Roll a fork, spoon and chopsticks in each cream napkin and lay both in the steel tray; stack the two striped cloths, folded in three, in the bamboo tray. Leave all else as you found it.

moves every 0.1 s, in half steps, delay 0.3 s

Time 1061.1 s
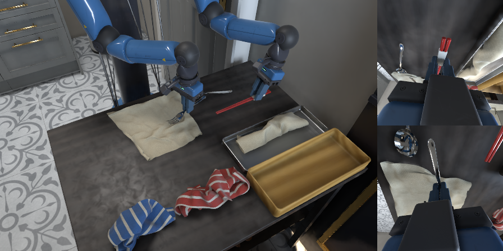C550 R500690428501600500572499431007e431644468 L561686441473595486546500411016e523643507

R448508483499520502500 L452500514
R450508484500520500500 L452500511
R455508484500518500500 L448502509
R459508484500516500500 L447502507
R471510490500512500500 L445502503
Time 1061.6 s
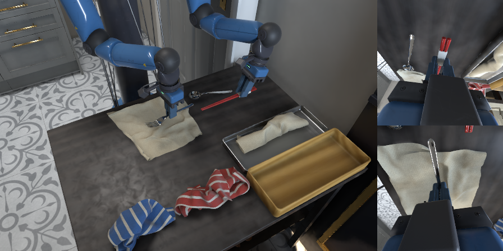C550 R485692423500600500556500417007e422647470 L548686445473595486545500411016e515647514

R485514495499506502500 L443502502
R495516497 L443504502
R499518502 L443502502
R499516502 L447502502
R500514500 L453502503
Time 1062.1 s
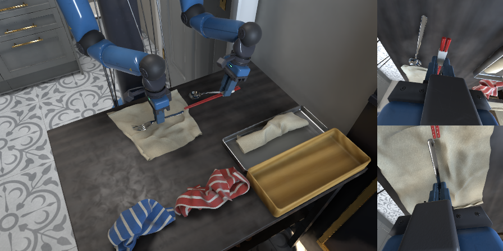C550 R476695420500600500545500411007e417649472 L533687447473595486545500411016e507649520

R500510500 L468500502
L484500501
L495500502
L497500501
R500500500
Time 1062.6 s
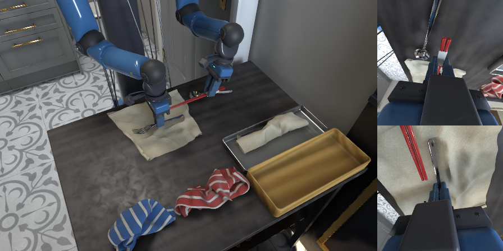C550 R476699420500600500545500411007e416649472 L520687447473595486545500411016e502650525

hold
hold
R500500500
R501502498
hold
R500500500499500497505
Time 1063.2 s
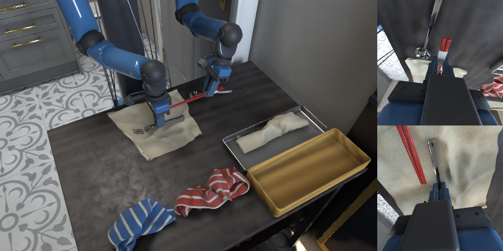C550 R476699420500600500545500411007e416649472 L519687447473595486545500411016e502650525

hold
R499500502500500500500
hold
R500500500500500500505
hold
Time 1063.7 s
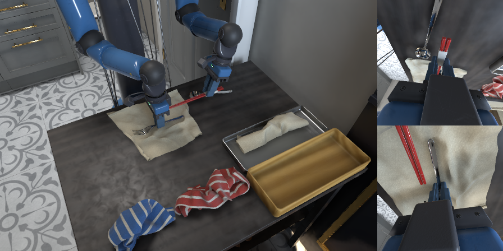C550 R476700420501600500545499411012e416649473 L519687447473595486545500411016e502650525

hold
hold
R500482500
R500464500501500503500
R498460495
R496464487
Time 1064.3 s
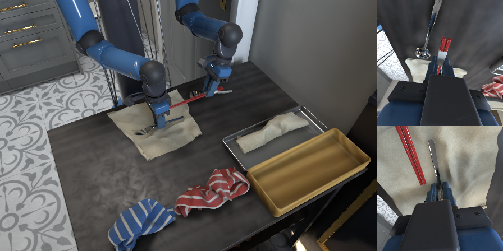C550 R476699420501600500545500411017e416649473 L519687447473595486545500411016e502650525

R489474472 L496500498
R484484456500500500503 L489500495
R481492445 L474502489
R480494438500500500504 L462504483
R478496437 L452506480
